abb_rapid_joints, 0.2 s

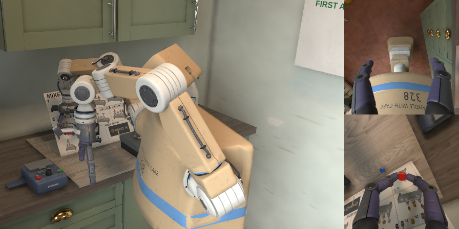R joints -8 115 -20 68 -71 36 88, 223 -701 133, 2 3 -100, 96 -29 1, 15, tips 0 -15 146, 0 17 146. L joints 156 -15 -114 84 -46 66 -67, 284 -34 306, 0 0 -100, 0 -100 0, 126, tips 0 75 146, 0 -74 147. Torso joints 550. Base. Camera 488 970 864, -39 -85 -35, -92 40 6
T_ROB_R: MoveAbsJ [-7.7,115.4,-20.2,68.1,-70.8,35.7,88.2], vmax, fine, tool0;
T_ROB_R: g_MoveTo 14.9;
T_ROB_R: Set_thumb [0.0,-15.0,145.9];
T_ROB_R: Set_index [0.0,16.6,146.3];
T_ROB_L: MoveAbsJ [156.1,-14.6,-113.8,83.8,-45.7,66.3,-67.3], vmax, fine, tool0;
T_ROB_L: g_MoveTo 126.1;
T_ROB_L: Set_thumb [0.0,74.6,146.0];
T_ROB_L: Set_index [0.0,-74.1,146.5];
Set_torso [549.7];
Set_base [0.0,0.0,0.0];

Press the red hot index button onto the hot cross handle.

T_ROB_R: MoveAbsJ [-8.0,115.3,-20.1,67.9,-70.7,35.9,88.1], vmax, fine, tool0;
T_ROB_R: g_MoveTo 0.6;
T_ROB_R: Set_thumb [0.0,-1.6,140.5];
T_ROB_R: Set_index [0.0,-3.2,138.0];
T_ROB_L: MoveAbsJ [156.1,-14.7,-113.9,83.5,-45.6,66.4,-67.4], vmax, fine, tool0;
Set_base [-2.8,14.6,-5.2];
